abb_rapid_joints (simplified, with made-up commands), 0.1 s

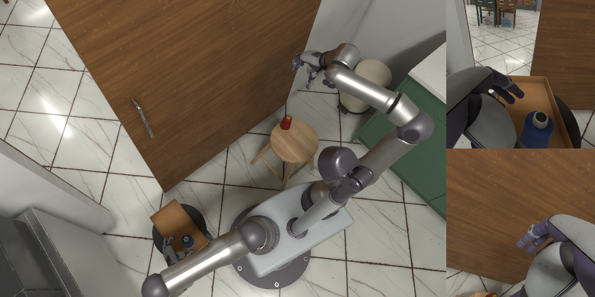R joints -26 -3 103 -35 57 37, 434 -237 1165, -2 6 -100, 100 -4 -2, 83, tips 17 4 138, 27 103 139, 5 104 138, -17 106 134. L joints 91 57 127 -86 -49 23, 178 471 570, 27 -57 -77, -90 -43 0, 93, tips 16 3 137, 27 -106 138, 6 -106 138, -17 -104 134. Camera -83 383 2189, 35 -19 -92, -47 -88 0
T_ROB_R: MoveAbsJ [-26.4,-2.6,102.5,-35.4,57.5,37.0], v10, fine, tool0;
T_ROB_R: g_MoveTo 83.1;
T_ROB_R: Set_thumb [16.6,3.7,137.8];
T_ROB_R: Set_index [27.2,102.7,138.8];
T_ROB_R: Set_middle [5.5,104.0,137.9];
T_ROB_R: Set_ring [-16.7,106.2,133.9];
T_ROB_L: MoveAbsJ [91.2,57.5,126.7,-85.9,-49.5,22.6], v10, fine, tool0;
T_ROB_L: g_MoveTo 92.8;
T_ROB_L: Set_thumb [16.2,3.3,137.2];
T_ROB_L: Set_index [27.5,-105.6,138.4];
T_ROB_L: Set_middle [5.5,-106.5,137.9];
T_ROB_L: Set_ring [-16.6,-104.2,134.3];

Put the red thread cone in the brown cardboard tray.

T_ROB_R: MoveAbsJ [-19.0,-2.0,109.1,-34.7,47.1,37.9], v300, fine, tool0;
T_ROB_R: g_MoveTo 91.4;
T_ROB_R: Set_thumb [16.7,-2.4,136.5];
T_ROB_R: Set_index [27.1,105.1,138.1];
T_ROB_R: Set_middle [5.5,106.2,137.9];
T_ROB_R: Set_ring [-17.2,106.5,133.9];
T_ROB_L: MoveAbsJ [92.8,53.2,127.9,-89.9,-49.5,26.5], v200, fine, tool0;
T_ROB_L: g_MoveTo 99.5;
T_ROB_L: Set_thumb [16.4,6.8,137.0];
T_ROB_L: Set_index [28.2,-108.8,138.3];
T_ROB_L: Set_middle [5.5,-109.9,137.8];
T_ROB_L: Set_ring [-17.3,-110.1,134.2];
